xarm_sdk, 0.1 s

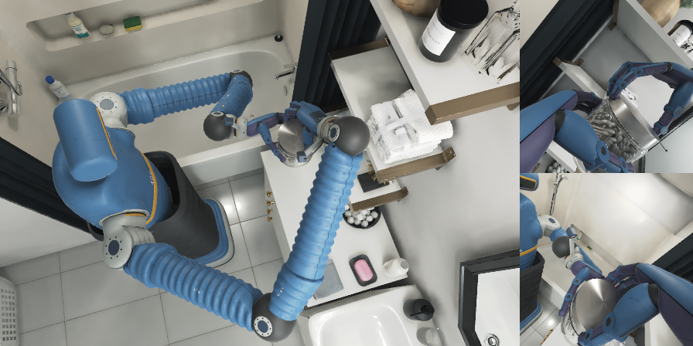R 587 -143 1517, -20 7 -98, -9 99 9, 97, tips 15 -11 142, 23 100 143, 6 102 143, -11 98 137. L 587 -134 1464, 54 -84 0, -84 -54 0, 103, tips 12 15 142, 23 -102 142, 5 -104 142, -11 -104 137. Camera 396 -534 2419, 7 34 -94, 96 -27 -2
right.set_servo_cartesian([587.3, -142.8, 1516.6, 174.7, -11.1, -173.6])
right.set_gripper_position(708)
right.move_thumb(15.0, -11.1, 142.5)
right.move_index(23.3, 99.6, 142.7)
right.move_middle(5.5, 101.8, 142.5)
right.move_ring(-10.6, 98.4, 137.4)
left.set_servo_cartesian([586.5, -134.4, 1463.7, -50.0, -89.8, 172.9])
left.set_gripper_position(753)
left.move_thumb(12.3, 15.0, 141.9)
left.move_index(22.6, -102.5, 142.3)
left.move_middle(5.5, -103.6, 141.9)
left.move_ring(-10.7, -104.3, 137.1)

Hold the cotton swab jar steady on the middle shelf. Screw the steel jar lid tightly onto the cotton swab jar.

right.set_servo_cartesian([585.4, -142.4, 1516.9, 174.7, -11.6, -182.6])
right.set_gripper_position(600)
right.move_thumb(18.1, 31.8, 141.3)
right.move_index(21.0, 74.7, 141.6)
right.move_middle(6.5, 87.8, 141.5)
right.move_ring(-10.5, 91.7, 137.1)
left.set_servo_cartesian([586.1, -134.9, 1464.4, -68.8, -89.9, 191.9])
left.set_gripper_position(644)
left.move_thumb(16.1, -29.4, 144.0)
left.move_index(21.6, -74.4, 141.5)
left.move_middle(5.9, -88.4, 142.0)
left.move_ring(-10.6, -96.2, 137.8)
